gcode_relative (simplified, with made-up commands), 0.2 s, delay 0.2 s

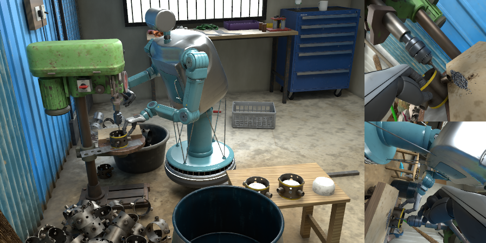R 369 -285 158, 69 57 -45, -49 82 30, 0, tips 14 55 119, 21 44 123, 5 39 119. L 463 -77 55, 48 3 -88, -88 -6 -48, 1, tips 15 -40 124, 21 -54 126, 5 -57 125. Base. Camera 1140 1700 897, -47 -79 -38, -85 52 -4

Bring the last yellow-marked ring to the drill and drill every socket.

T1 G91 G1 X1.3 Y-1.0 Z-0.4 A0.0 B-0.2 C-0.3 S0.0
T2 G91 G1 X0.0 Y0.0 Z0.0 A0.0 B0.0 C0.0 S0.2
